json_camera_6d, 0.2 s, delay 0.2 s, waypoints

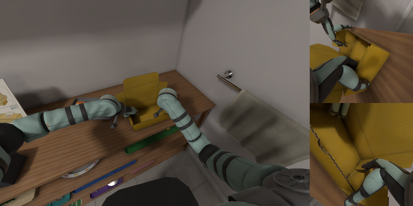R 67 40 654, 36 61 70, -38 -59 71, 81, tips 12 -10 103, 19 91 104, 3 90 105. L -141 78 644, -22 45 86, -90 24 -36, 20, tips 11 -22 104, 18 -55 104, 3 -56 105. Base. Head -13 43. Camera 1420, 2 -68 -74
{"right": {"position": [0.067, 0.040, 0.654], "rotation": [-0.853, 0.522, -0.016, -0.378, -0.595, 0.710], "gripper": 0.081, "thumb": [0.012, -0.010, 0.103], "index": [0.019, 0.091, 0.104], "middle": [0.003, 0.090, 0.105]}, "left": {"position": [-0.141, 0.078, 0.644], "rotation": [0.372, 0.859, -0.353, -0.901, 0.243, -0.358], "gripper": 0.020, "thumb": [0.011, -0.022, 0.104], "index": [0.018, -0.055, 0.104], "middle": [0.003, -0.056, 0.105]}, "base": [0.000, 0.000, 0.000], "head": [-0.229, 0.752]}

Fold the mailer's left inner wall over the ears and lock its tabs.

{"right": {"position": [0.067, 0.040, 0.654], "rotation": [-0.856, 0.517, -0.022, -0.379, -0.597, 0.708], "gripper": 0.081, "thumb": [0.013, -0.010, 0.103], "index": [-0.001, 0.088, 0.101], "middle": [0.022, 0.089, 0.104]}, "left": {"position": [-0.142, 0.078, 0.644], "rotation": [0.372, 0.859, -0.353, -0.901, 0.243, -0.358], "gripper": 0.018, "thumb": [0.013, -0.026, 0.104], "index": [0.018, -0.055, 0.105], "middle": [0.003, -0.053, 0.105]}, "base": [0.000, 0.000, 0.000], "head": [-0.229, 0.752]}
